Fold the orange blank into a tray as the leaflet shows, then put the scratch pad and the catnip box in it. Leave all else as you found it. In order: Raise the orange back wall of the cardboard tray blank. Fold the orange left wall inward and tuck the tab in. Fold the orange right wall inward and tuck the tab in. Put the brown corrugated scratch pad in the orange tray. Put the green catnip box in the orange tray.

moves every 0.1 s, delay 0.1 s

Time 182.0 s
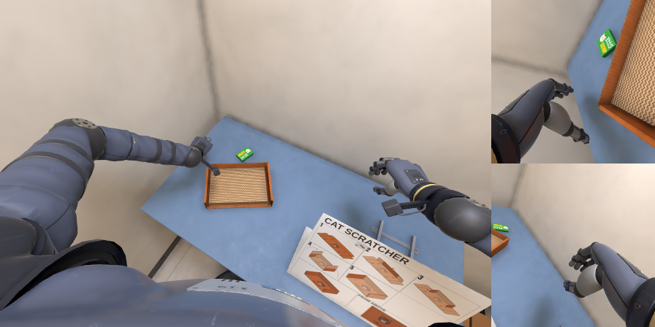C557 R588629317500596529501471596031t514524624i521569625m504570625r487570622l473573610e637564220 L449689381463590524453504412096t515509624i521398626m504397625r487397622l472398604e412586316 E512557

hold
hold
hold
L500500500500500501500 B500500496
B500500483
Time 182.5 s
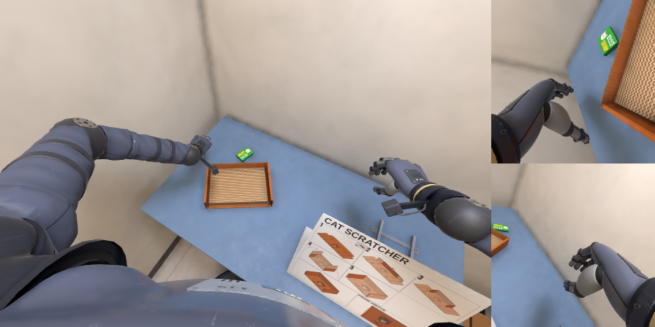C557 R588629317500596529501471596031t514524624i521569625m504570625r487570622l473573610e637564220 L448689382462589524452504412096t515509624i521398626m504397625r487397622l472398604e412586316 E512557

B500500465
R502500499 L502499500 B500500449
R503500498 L503499499 B500500439
L503499499 B500500435
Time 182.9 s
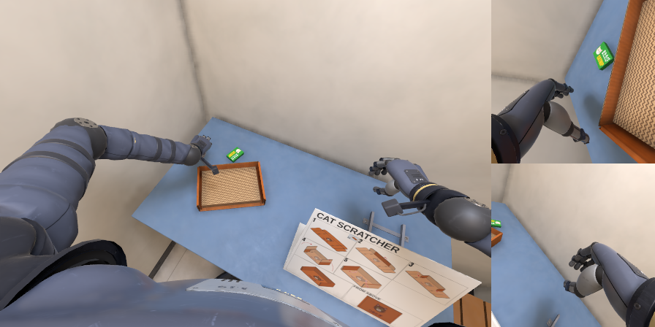C557 R589629317500596529501471596031t514524624i521569625m504570625r487570622l473573610e637564220 L448689382462589524452503412096t515509624i521398626m504397625r487397622l472398604e413586316 E512557

B500500438
B500500447
B500500461
B500500480
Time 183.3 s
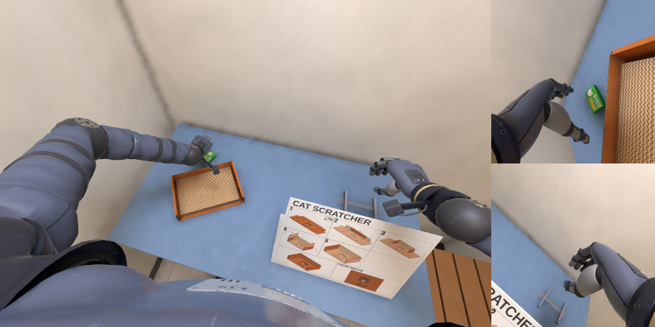C557 R588629317500596529501471596031t514524624i521569625m504570625r487570622l473573610e636563220 L448689382461589524452503412096t515509624i521398626m504397625r487397622l472398604e412586316 E512557

R498500501 L497500500
hold
R498500501
hold
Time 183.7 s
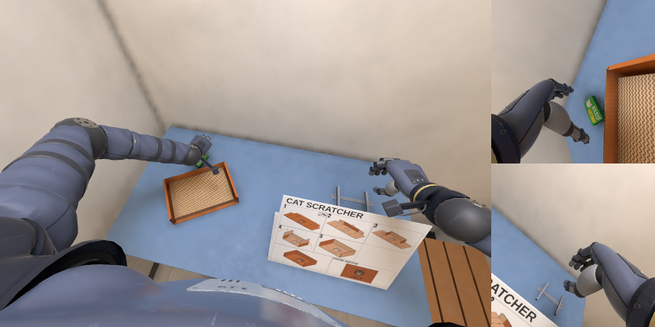C557 R588629317500596529501471596031t514524624i521569625m504570625r487570622l473573610e637564220 L448689382461589524452503412096t515509624i521398626m504397625r487397622l472398604e412586316 E512557

L500500500
hold
hold
hold
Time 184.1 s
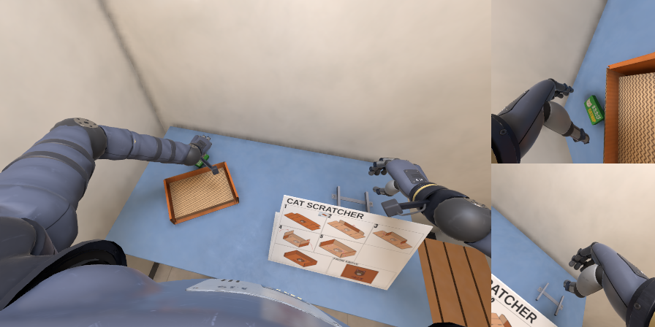C557 R588629317500596529501471596031t514524624i521569625m504570625r487570622l473573610e637564220 L448689382461589524452503412096t515509624i521398626m504397625r487397622l472398604e412586316 E512557

L499501501
L495508507500501500500
L492517513500502500500
L490523515500502500500
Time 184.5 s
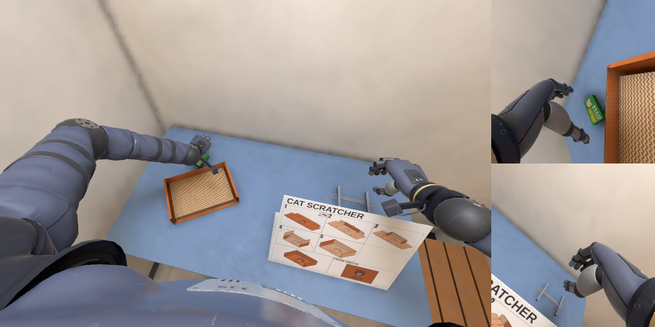C557 R588629317500596529501471596031t514524624i521569625m504570625r487570622l473573610e637564220 L447691383462589524452503412096t515509624i521398626m504397625r487397622l472398604e413587316 E512557

L491526514
L494528509501501500500
L498529504
L499528501
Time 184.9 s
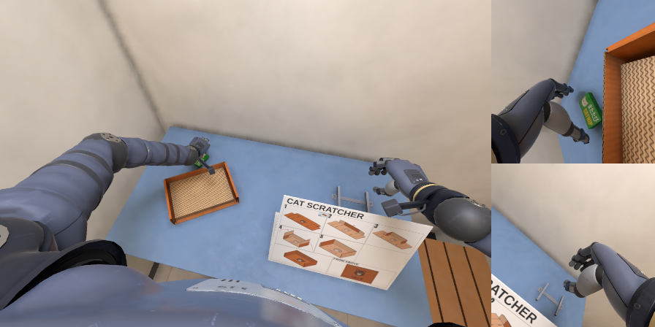C557 R588629317500596529501471596031t514524624i521569625m504570625r487570622l473573610e637564220 L444702389462589525450503413096t515509624i521398626m504397625r487397622l472398604e422597313 E512557

L500523499
L500513498
L500504499
hold
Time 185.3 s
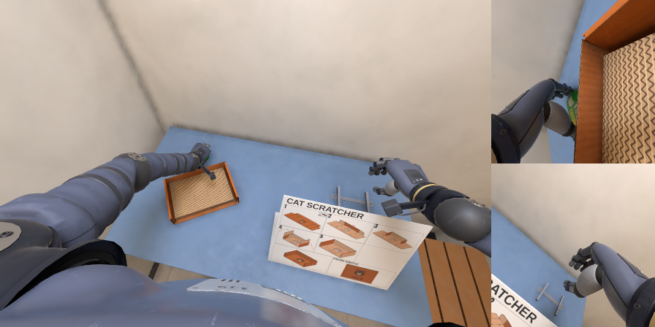C557 R588629317500596529501471596031t514524624i521569625m504570625r487570622l473573610e637564220 L443711389462589525450503414096t515509624i521398626m504397625r487397622l472398604e432607309 E512557

Lt500494501i500502500m500504500r500504500l500503502
L500500500t500487501i500509500m500512500r500511500l501509504
Lt500487500m500512500r500511500
Lt501489500i500506499m500512500r500511500l500508503
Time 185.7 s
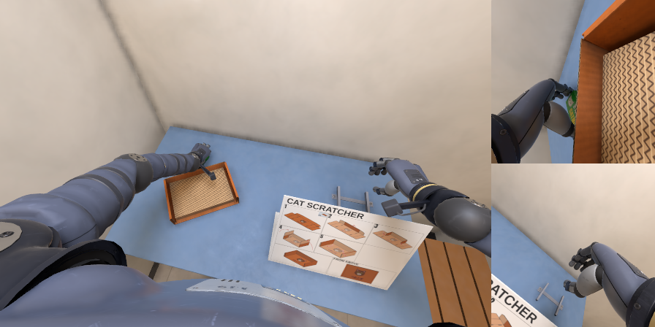C557 R588629317500596529501471596031t514524624i521569625m504570625r487570622l473573610e637564220 L443711389462589526450504414087t514504625i521402627m504402625r487401622l472401605e432607309 E512557

Lt501492500i500508499m500505500r500504500l500508502
Lt501498500i500499500m500501500r500504500l500503501
Lt501492501i500500501m500501500
Lt502486501i500502501m500503500
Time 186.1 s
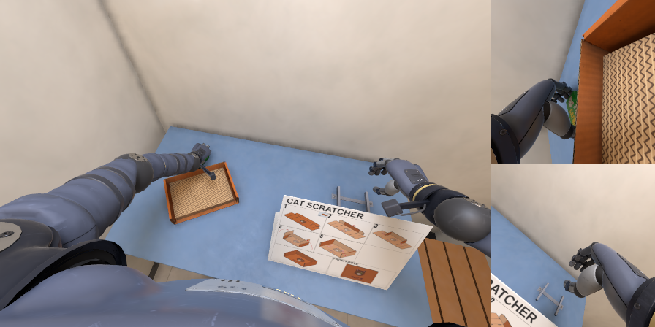C557 R588629317500596529501471596031t514524624i521569625m504570625r487570622l473573610e637564220 L443711389462589526450504414073t514497624i521409626m504409625r488411622l473411609e432607309 E512557

Lt502485500i500505500
Lm500506500
Li500505500
Li500506500m500507499r500501500l500502501
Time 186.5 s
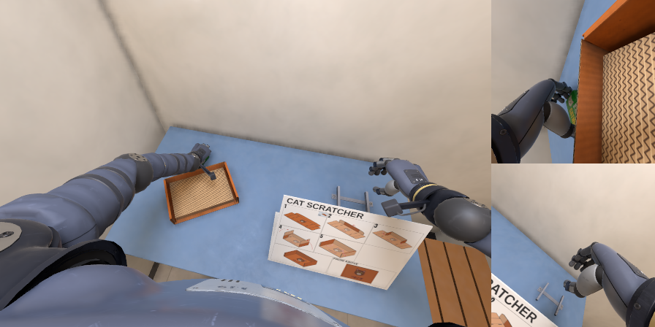C557 R588629317500596529501471596031t514524624i521569625m504570625r487570622l473573610e637564220 L443711389462589526450504414070t514494625i521409626m504409626r488412622l473410609e432607309 E512557

Lt502487499i500507500
Lm500507499
L500501500
hold
L500499500
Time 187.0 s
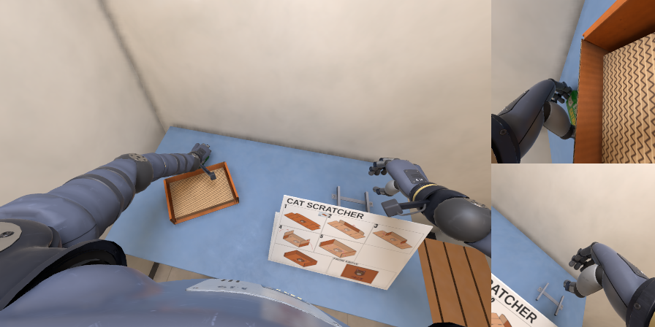C557 R588629317500596529501471596031t514524624i521569625m504570625r487570622l473573610e637564220 L443711389462589526450504414070t514495624i521410625m504409625r488413622l473412610e432607309 E512557

L500490501
L500479501t501486500r500501500e476476514
L499466501e468465517
L499459499e466461515
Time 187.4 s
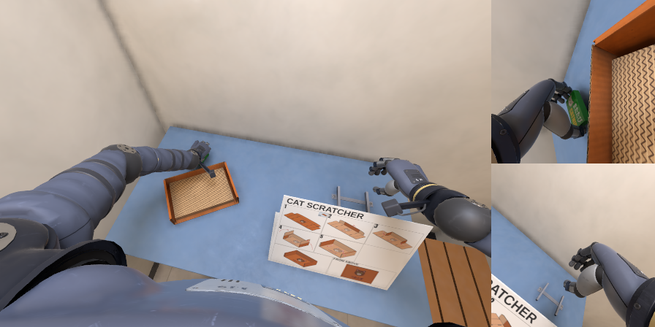C557 R588629317500596529501471596031t514524624i521569625m504570625r487570622l473573610e637564220 L444705389462589526450504414070t515494624i521409625m504409625r488414622l473412610e427602311 E512557

L499459499e471464511
L500466499t499486500m501506500
L500480500
hold
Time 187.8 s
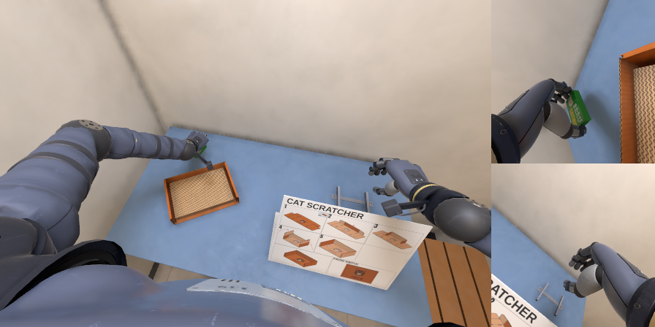C557 R588629317500596529501471596031t514524624i521569625m504570625r487570622l473573610e637564220 L443689389462589526450504414070t515494624i521409625m504409625r488414622l473412610e414588316 E512557

hold
hold
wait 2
L501499500
hold
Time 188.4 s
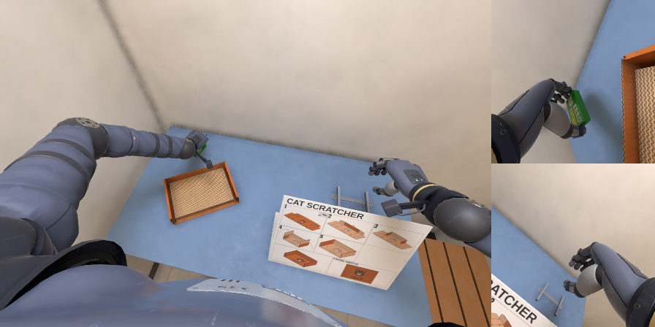C557 R588629317500596529501471596031t514524624i521569625m504570625r487570622l473573610e637564220 L443689389462589526450504414070t514494624i521409625m504409625r488414622l473412610e413586316 E512557

hold
hold
L503496486
L505494471
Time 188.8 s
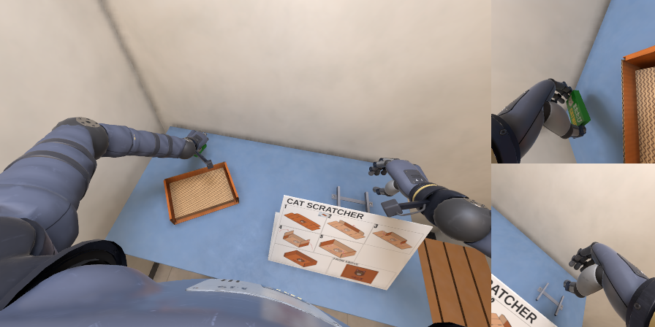C557 R588629317500596529501471596031t514524624i521569625m504570625r487570622l473573610e637564220 L444689389462589526450504414070t514494624i521409625m504409625r488414622l473412610e413586316 E512557

L506494459e479493493
L507496452e481495492
L509498449499500500500
L509502448
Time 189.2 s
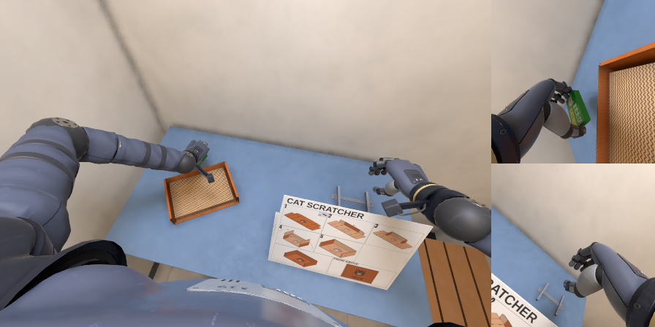C557 R588629317500596529501471596031t514524624i521569625m504570625r487570622l473573610e637564220 L446686373462589526450504414070t514494624i521409625m504409625r488414622l473412610e405583313 E512557

L508506449
L508510452e496511491
L507515462e503513494
L505519474e507515496
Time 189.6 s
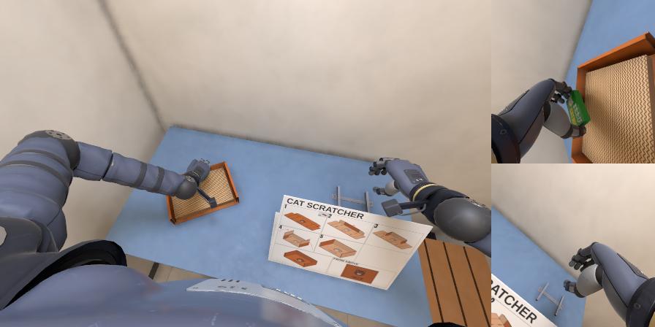C557 R588629317500596529501471596031t514524624i521569625m504570625r487570622l473573610e637564220 L451689349462589525450504414070t514494624i521409625m504409625r488414622l473412610e401587309 E512557

L502523487e509516496
L501525496e511515497
L500523500e511514498
L499520500t500490500i500504501m500505500e509512498
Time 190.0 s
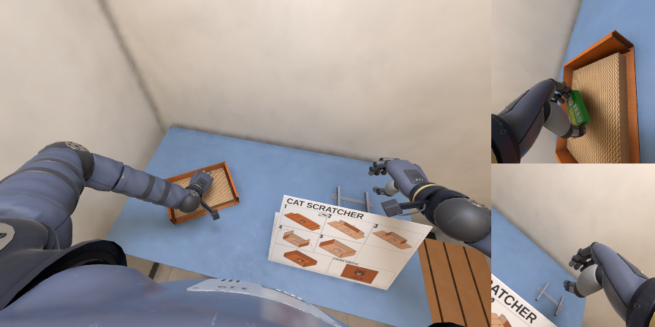C557 R588629317500596529501471596031t514524624i521569625m504570625r487570622l473573610e637564220 L451699344462589525450503414070t514494624i521409625m504409625r488414622l473412610e404594307 E512557

L500511500t500497500i500501500m500502500
Lt500501500i500499500m500499500r500499500l500499500
L500500500t500502500i500498500m500498500r500497500l500498499
Lt500503500i500497500m500497500r500496500l500497499
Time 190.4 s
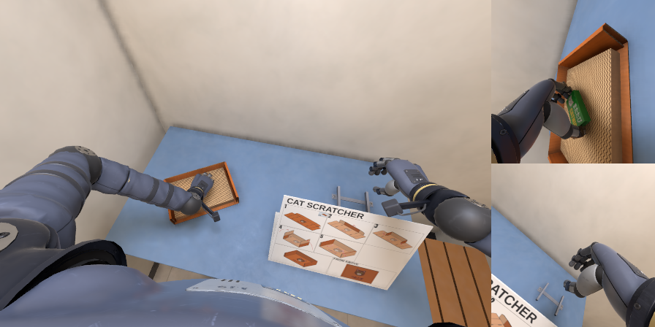C557 R588629317500596529501471596031t514524624i521569625m504570625r487570622l473573610e637564220 L452703344462589525450503414073t514496624i521408625m504408625r488414622l473411609e407597306 E512557

Lt500504500i500496500m500496500r500495500l500495498
Lt500511500i500493500m500492500r500488500l500493497
Lt501509500m500494500r500489500l500492497
Ll499493497
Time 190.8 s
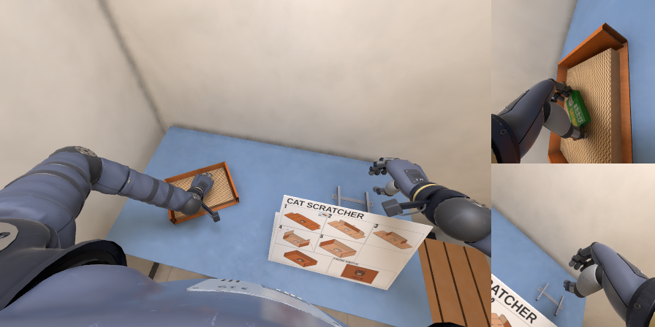C557 R588629317500596529501471596031t514524624i521569625m504570625r487570622l473573610e637564220 L452703344462589525450503414088t514504625i521401626m504401625r488404622l474409608e407597306 E512557

Ll499493497
Ll499495498
Lr500499500l499495498
hold
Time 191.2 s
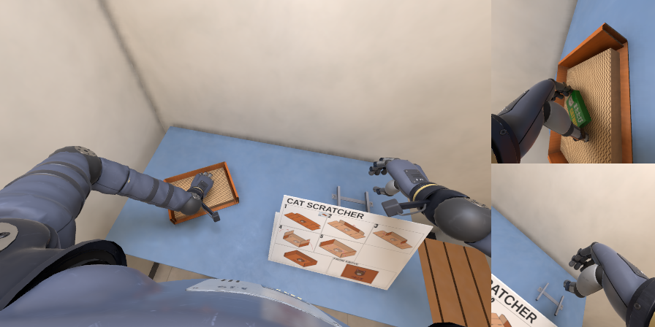C557 R588629317500596529501471596031t514524624i521569625m504570625r487570622l473573610e637564220 L451703344462589525450503414092t515507624i521400626m504400625r487399622l473401605e407597306 E512557

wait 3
L500497500
L500485500
L500471501
L500458500e481474504
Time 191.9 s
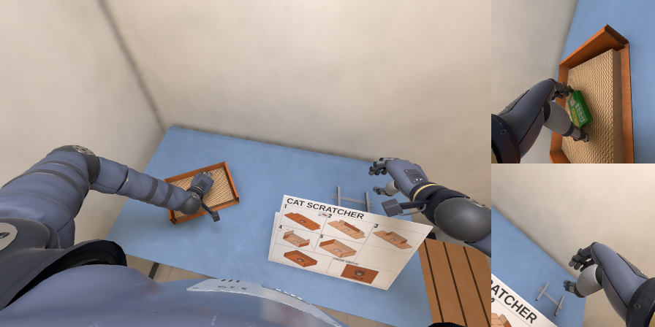C557 R588629317500596529501471596031t514524624i521569625m504570625r487570622l473573610e637564220 L451700344462589525450503414092t515507624i521400626m504400625r487399622l473400605e406595306 E512557

L499451496e478470503
L498453482e477474497
L497461466e478483491
L496471456e481491488
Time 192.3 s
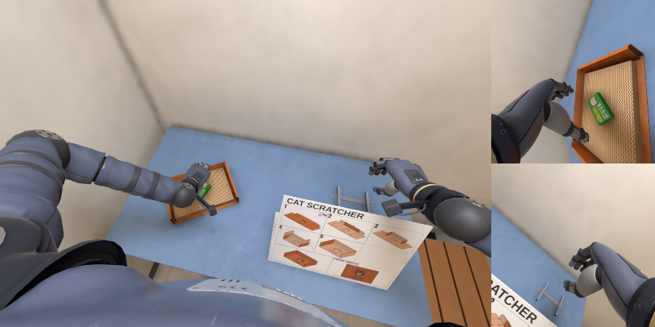C557 R588629317500596529501471596031t514524624i521569625m504570625r487570622l473573610e637564220 L451681341463589525450503414092t515507624i521400626m504400625r487399622l473400605e396584307 E512557

L496480453e486498488
L497487460e491502490
L498493472e495504493
L499498485e498503497
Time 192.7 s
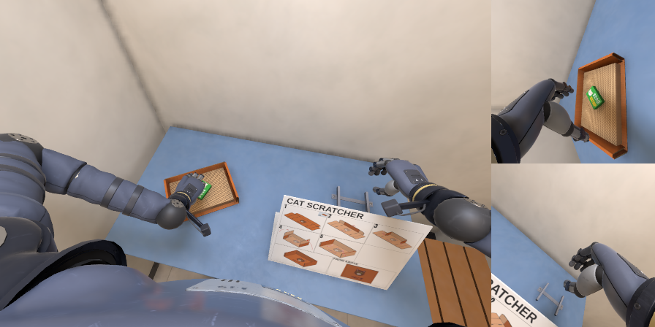C557 R588629317500596529501471596031t514524624i521569625m504570625r487570622l473573610e637564221 L450671324463589526450504414092t515507624i521400626m504400625r487399622l473400605e390582302 E512557

L500500495
hold
hold
hold
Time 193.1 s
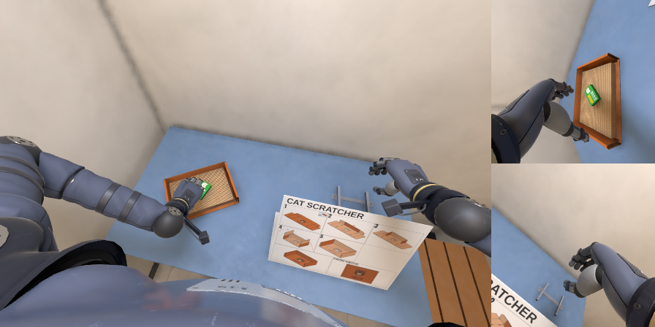C557 R588629317500596529501471596031t514524624i521569625m504570625r487570622l473573610e637564220 L450670320462589525450503414092t515507624i521400626m504400625r487399622l473400605e389583301 E512557

hold
L500501499
hold
hold
hold
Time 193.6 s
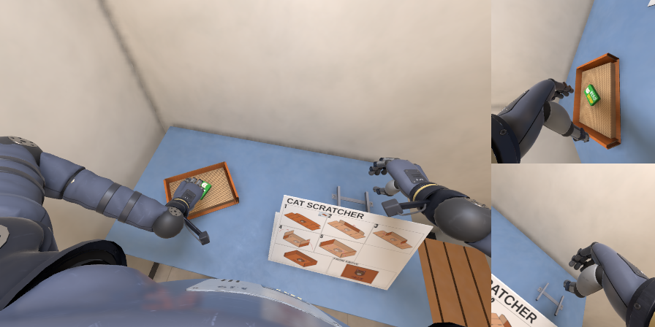C557 R588629317500596529501471596031t514524624i521569625m504570625r487570622l473573610e637564220 L450671320462589525450503414092t515507624i521400626m504400625r487399622l473400605e389583301 E512557

hold
hold
hold
hold
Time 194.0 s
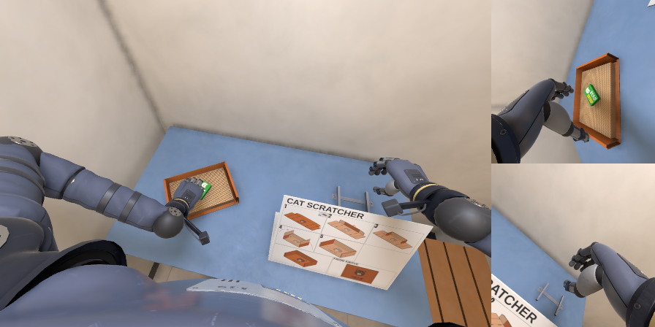C557 R588629317500596529501471596031t514524624i521569625m504570625r487570622l473573610e637564220 L450671320462589525450503414092t515507624i521400626m504400625r487399622l473400605e389583301 E512557

hold
hold
hold
hold
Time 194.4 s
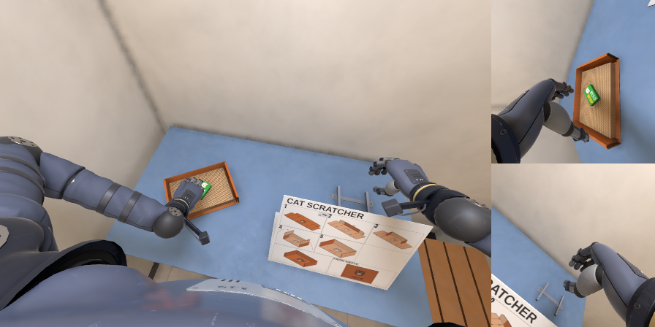C557 R588629317500596529501471596031t514524624i521569625m504570625r487570622l473573610e637564220 L450671320462589525450503414092t515507624i521400626m504400625r487399622l473400605e389583301 E512557

done
